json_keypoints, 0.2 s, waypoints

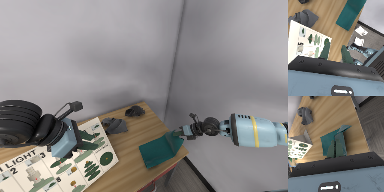R 449 -240 917, 35 56 -75, 22 -83 -51, 3. L 324 163 1115, 27 -40 -88, -82 -57 1, 36. Base. Head -6 34. Camera 111 -9 1453, 82 -8 -57, -10 -100 0
{"right": {"points": [406.7, -307.1, 1007.1, 446.1, -230.4, 923.0, 451.2, -249.2, 911.3]}, "left": {"points": [291.8, 209.9, 1220.1, 301.0, 146.6, 1114.8, 346.9, 178.4, 1114.5]}, "base": [0.0, 0.0, 0.000], "head": [-0.099, 0.601]}

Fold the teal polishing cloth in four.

{"right": {"points": [399.9, -278.7, 1022.0, 441.7, -213.3, 929.9, 446.4, -231.0, 921.6]}, "left": {"points": [291.9, 210.0, 1219.4, 300.9, 146.7, 1114.1, 346.9, 178.5, 1113.8]}, "base": [-0.1, 0.1, 0.000]}
